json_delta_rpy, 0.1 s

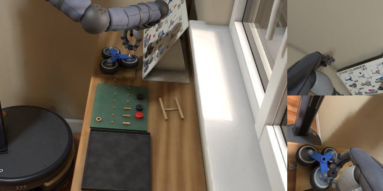R 492 -172 872, 0 0 -100, -64 77 0, 19, tips 15 28 124, 24 62 125, 6 61 125, -10 43 56, -22 42 51. L 610 -23 1313, 0 0 -100, -100 0 0, 96, tips 15 12 123, 21 -106 124, 4 -106 125, -13 -107 122, -28 -104 102. Camera 111 -1605 1815, 24 74 -63, 97 -24 8

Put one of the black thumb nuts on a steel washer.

{"right": {"position": {"x": -0.4, "y": 0.7, "z": -6.3}, "rotation": {"roll": -0.1, "pitch": 0.3, "yaw": 0.0}, "grip": 0.04}}
